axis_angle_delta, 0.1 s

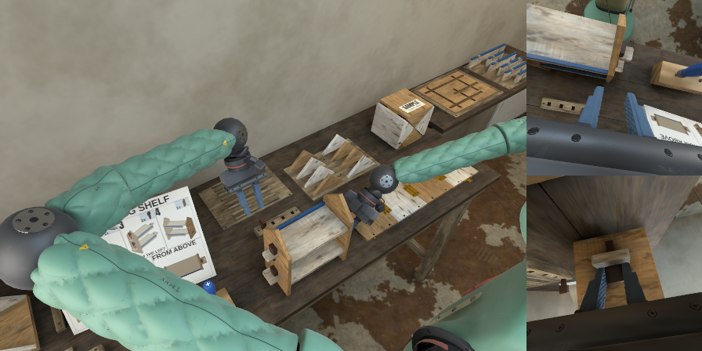R 561 -138 74, -2 76 -65, -100 -3 0, 24. L 661 108 261, -44 -1 -90, 2 100 -2, 32. Base. Camera 97 416 1045, 59 -36 -72, -54 -84 -3

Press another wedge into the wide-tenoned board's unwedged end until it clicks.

right position: 0.0 0.0 0.2; rotation: 0.99 0.03 -0.11 0.5; gripper: 0.1
left position: 0.0 0.0 0.0; rotation: -0.89 -0.45 0.04 0.1
base: 0.0 0.0 0.0
